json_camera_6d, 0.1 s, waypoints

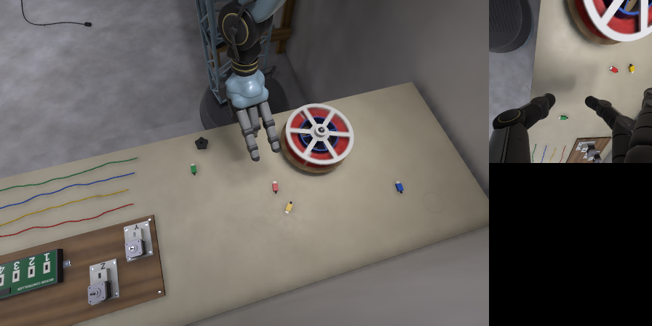R -5 -112 672, -3 57 82, 47 73 -49, 55, tips 0 -40 176, 30 125 157, 0 38 178, -30 125 157. Base. Camera 726, 2 -35 -94
{"arm": {"position": [-0.005, -0.112, 0.672], "rotation": [0.881, -0.373, 0.290, 0.472, 0.732, -0.492], "gripper": 0.055, "thumb": [0.000, -0.040, 0.176], "index": [0.030, 0.125, 0.157], "middle": [0.000, 0.038, 0.178], "ring": [-0.030, 0.125, 0.157]}, "base": [0.000, 0.000, 0.000]}

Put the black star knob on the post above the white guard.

{"arm": {"position": [-0.060, -0.104, 0.688], "rotation": [0.660, -0.642, 0.390, 0.750, 0.594, -0.291], "gripper": 0.055, "thumb": [0.000, -0.040, 0.176], "index": [0.030, 0.125, 0.157], "middle": [0.000, 0.037, 0.178], "ring": [-0.030, 0.125, 0.156]}, "base": [0.000, 0.000, 0.000]}
